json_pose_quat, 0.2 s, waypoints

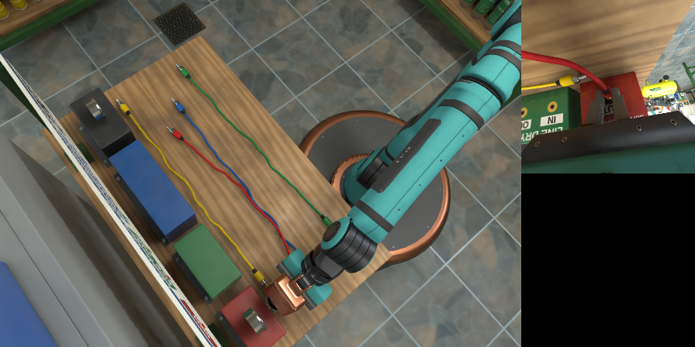R 601 -18 49, 71 -12 -70, 16 99 0, 15. Camera 694 -75 990, -29 -16 -94, -67 74 8
{"arm": {"position": [0.601, -0.018, 0.049], "rotation": [0.386, 0.076, 0.919, -0.032], "gripper": 0.015}}

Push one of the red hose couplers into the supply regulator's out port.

{"arm": {"position": [0.599, -0.017, 0.049], "rotation": [0.389, 0.076, 0.918, -0.032], "gripper": 0.000}}
